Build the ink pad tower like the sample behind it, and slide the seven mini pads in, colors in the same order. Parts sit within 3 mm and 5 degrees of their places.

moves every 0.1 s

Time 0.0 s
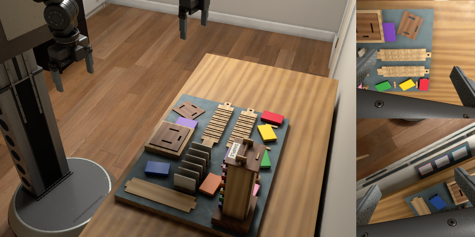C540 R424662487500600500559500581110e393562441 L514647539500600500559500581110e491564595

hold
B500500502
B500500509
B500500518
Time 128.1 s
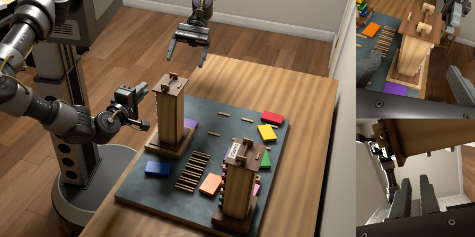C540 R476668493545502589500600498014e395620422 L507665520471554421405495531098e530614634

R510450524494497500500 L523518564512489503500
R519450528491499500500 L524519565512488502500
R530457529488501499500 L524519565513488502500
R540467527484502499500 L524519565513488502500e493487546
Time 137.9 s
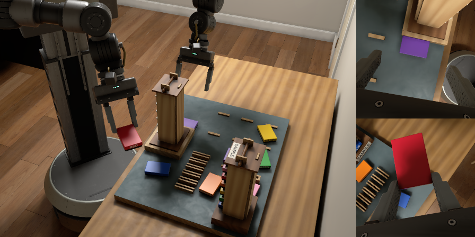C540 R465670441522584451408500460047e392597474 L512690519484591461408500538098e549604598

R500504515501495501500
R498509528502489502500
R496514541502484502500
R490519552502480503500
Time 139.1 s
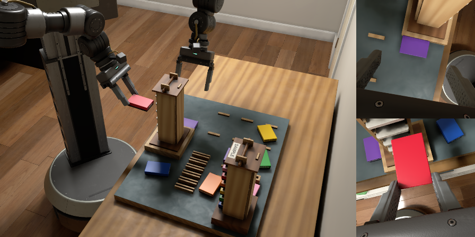C540 R464689500550583475459498409047e392608472 L512690519484591461408500538098e549604598

R517499513501495497500
R509499506501498498500
hold
hold
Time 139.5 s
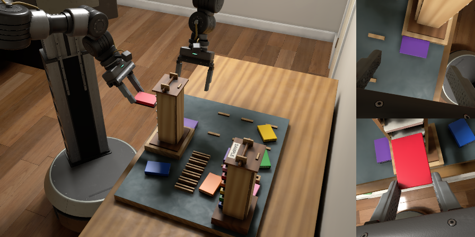C540 R468688502553582478461500408047e394610473 L512690519484591461408500538098e549604598

hold
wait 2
R499499499
hold
hold
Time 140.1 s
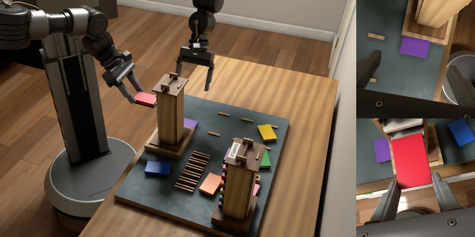C540 R467688502553582478461500408047e393610473 L512690519484591461408500538098e549604598

R500500500
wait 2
R502500499
R504500499
R506500498
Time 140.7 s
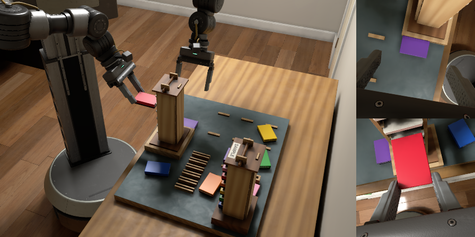C540 R468688501553582478462500408047e394610473 L512690519484591461408500538098e549604598

R508500497
R509500496
R510499496
R514499494
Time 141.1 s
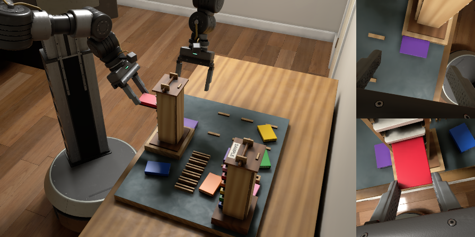C540 R472688500552582478461500408047e395611474 L512690519484591461408500538098e549604598

R520500492
R524500491
R525499490
R520499492
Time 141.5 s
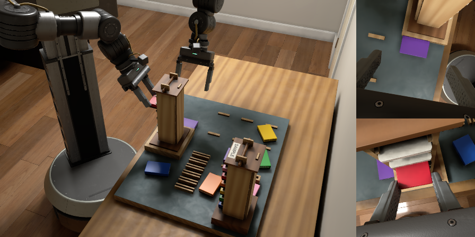C540 R482688496552582478461500408047e398612477 L512690519484591461408500538098e549604598

R513500495
R505501497
R501502499
hold
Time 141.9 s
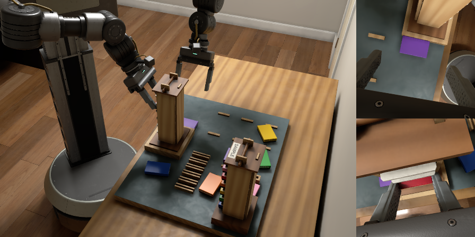C540 R485689494553582478461500408047e400612478 L512690519484591461408500538098e549604598

hold
hold
R499500500500500500510
R499500500500500500509
hold
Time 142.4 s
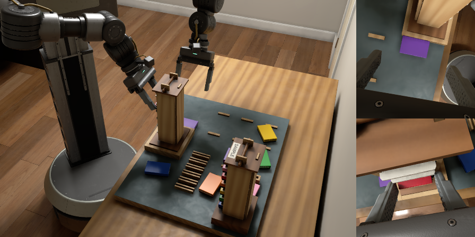C540 R485689495553582478461500408057e399612478 L512690519484591461408500538098e549604598

R500500500
R498498501 L499502499500500500488
R494494503 L499507498
R487490503 L498515496
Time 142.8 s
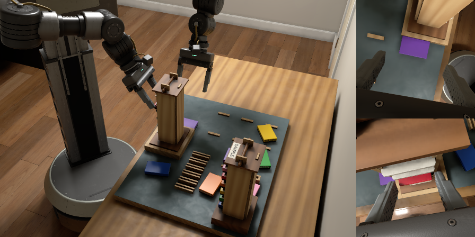C540 R483688495553582478461500408056e399612477 L512692519484591461408500538086e549605597

R479487501500500499500 L497525493
R472490492499499497500 L495536490
R466496477499499495500e460498474 L493545488
R460504464498499493500 L493546487
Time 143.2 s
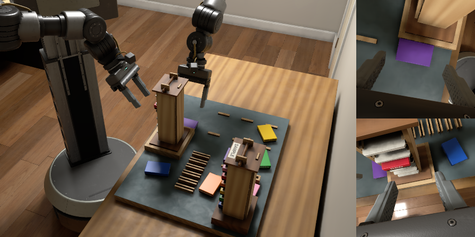C540 R471684490557579477462500407056e388609470 L510708515484591462408500538086e547613590

R457507458497499492500 L494540488
R454508458497499492500 L495530492
R451506459497500491500 L497520495
R449504461497500491500e414522487 L499510498e497504494
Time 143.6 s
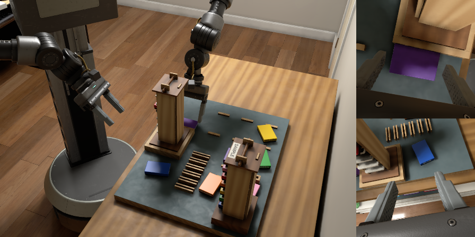C540 R451688472566570474463500407056e357617459 L509720511484591461408500538086e545622584

R448502463496501492500e417519496
R453501466497501493500e424516502 L499500500
R459501469497500494500e435512507
R471500476498500495500
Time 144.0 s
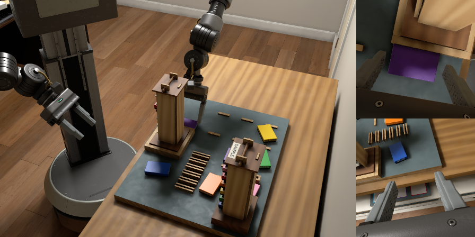C540 R432688458572562470462500407056e326624459 L508720511484591461408500538086e545622583

R482501484499500497500
R491500490
R497500496
hold
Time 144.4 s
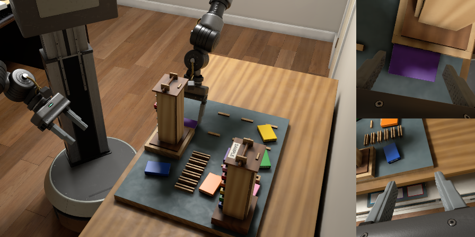C540 R429688455574561470462500407056e318625461 L508720511484591461408500538086e545622583

R500500500
hold
L500501500
L500505500
L500510500
L500513500
